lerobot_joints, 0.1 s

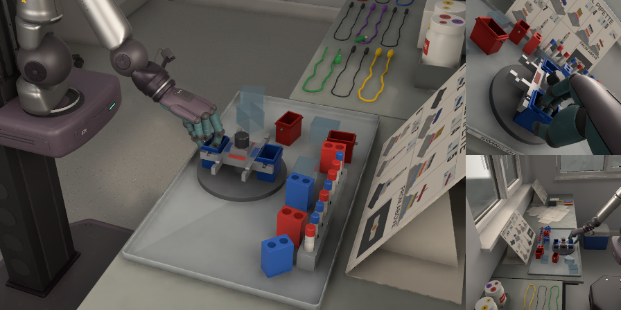R joints -13 6 -20 140 -18 -17 13, 447 -12 64, 23 -3 -97, 97 2 23, 10, tips 15 34 124, 23 60 126, 6 59 125, -10 41 62, -21 40 57. Torso joints 549. Base. Camera 882 -968 778, -30 76 -58, 93 36 -1
{"j1.pos": -13.3, "j2.pos": 6.3, "j3.pos": -19.7, "j4.pos": 140.5, "j5.pos": -18.3, "j6.pos": -17.5, "j7.pos": 13.0, "grip.pos": 11, "thumb_x.pos": 15.3, "thumb_y.pos": 34.2, "thumb_z.pos": 124.3, "index_x.pos": 23.4, "index_y.pos": 59.8, "index_z.pos": 125.5, "middle_x.pos": 6.1, "middle_y.pos": 59.4, "middle_z.pos": 125.1, "ring_x.pos": -9.8, "ring_y.pos": 40.8, "ring_z.pos": 62.1, "little_x.pos": -21.5, "little_y.pos": 39.6, "little_z.pos": 56.7, "t1.pos": 548.6, "forward.pos": 0.0, "left.pos": 0.0, "turn_left.pos": 0.0}

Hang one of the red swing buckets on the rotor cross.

{"j1.pos": -13.6, "j2.pos": 1.3, "j3.pos": -18.9, "j4.pos": 138.8, "j5.pos": -19.6, "j6.pos": -10.5, "j7.pos": 14.4, "grip.pos": 12, "thumb_x.pos": 14.7, "thumb_y.pos": 33.6, "thumb_z.pos": 124.3, "index_x.pos": 23.4, "index_y.pos": 59.2, "index_z.pos": 125.6, "middle_x.pos": 6.1, "middle_y.pos": 59.6, "middle_z.pos": 125.1, "ring_x.pos": -9.8, "ring_y.pos": 40.7, "ring_z.pos": 63.6, "little_x.pos": -21.6, "little_y.pos": 39.2, "little_z.pos": 58.2, "t1.pos": 548.6, "forward.pos": 0.0, "left.pos": 0.1, "turn_left.pos": 0.0}
